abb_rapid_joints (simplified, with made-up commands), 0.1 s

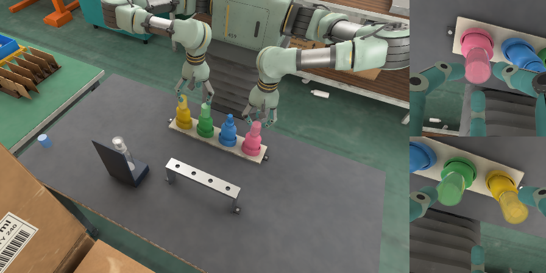R joints 101 24 -91 120 -114 108 -17, 386 -60 205, 0 0 -100, -20 -98 0, 96, tips 0 -56 147, 49 28 146, -48 28 146. L joints 118 41 -117 128 -102 85 8, 387 180 191, 0 0 -100, 69 -73 0, 35, tips 0 28 148, 22 -12 147, -21 -12 147. Torso joints 408. Base. Camera 1012 274 861, -56 -26 -79, -44 90 1
T_ROB_R: MoveAbsJ [100.6,24.2,-90.5,120.4,-114.3,107.6,-16.7], v10, fine, tool0;
T_ROB_R: g_MoveTo 96.2;
T_ROB_R: Set_thumb [0.0,-56.1,146.7];
T_ROB_R: Set_index [48.8,28.5,146.4];
T_ROB_R: Set_middle [-48.3,27.9,146.2];
T_ROB_L: MoveAbsJ [118.2,41.2,-116.5,127.8,-102.2,85.3,8.4], v10, fine, tool0;
T_ROB_L: g_MoveTo 35.3;
T_ROB_L: Set_thumb [0.0,27.7,147.6];
T_ROB_L: Set_index [21.6,-12.3,147.4];
T_ROB_L: Set_middle [-21.3,-11.8,147.5];
Set_torso [408.3];
Set_base [0.0,0.0,0.0];

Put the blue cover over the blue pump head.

T_ROB_R: g_MoveTo 96.6;
T_ROB_R: Set_thumb [0.0,-56.8,146.5];
T_ROB_R: Set_index [48.7,28.7,146.8];
T_ROB_R: Set_middle [-48.6,28.2,146.2];
T_ROB_L: MoveAbsJ [119.7,41.3,-115.7,127.4,-100.6,86.5,7.3], v80, fine, tool0;
T_ROB_L: g_MoveTo 69.6;
T_ROB_L: Set_thumb [0.0,42.5,146.8];
T_ROB_L: Set_index [37.1,-21.4,146.6];
T_ROB_L: Set_middle [-36.9,-22.0,146.6];
Set_base [0.0,0.1,0.0];
